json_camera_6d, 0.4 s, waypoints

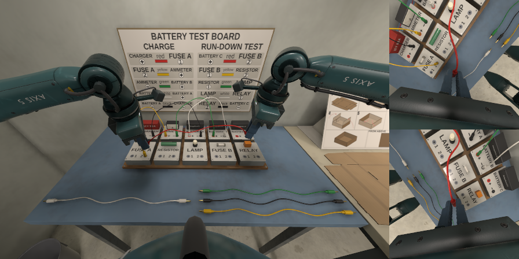R 177 11 420, -11 72 69, 28 -64 71, 11. L -151 41 391, 6 66 75, 36 68 -63, 10. Base. Head 0 38. Camera 469, 0 -79 -62
{"right": {"position": [0.177, 0.011, 0.420], "rotation": [-0.952, -0.275, 0.131, 0.283, -0.642, 0.712], "gripper": 0.011}, "left": {"position": [-0.151, 0.041, 0.391], "rotation": [0.929, -0.312, 0.199, 0.364, 0.683, -0.633], "gripper": 0.010}, "base": [0.000, 0.000, 0.000], "head": [0.001, 0.664]}

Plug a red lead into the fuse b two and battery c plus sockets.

{"right": {"position": [0.248, -0.023, 0.475], "rotation": [-0.867, -0.498, -0.015, 0.346, -0.624, 0.701], "gripper": 0.000}, "left": {"position": [-0.006, 0.023, 0.424], "rotation": [0.827, -0.557, 0.072, 0.482, 0.637, -0.602], "gripper": 0.000}, "base": [0.000, 0.000, 0.000], "head": [0.001, 0.662]}
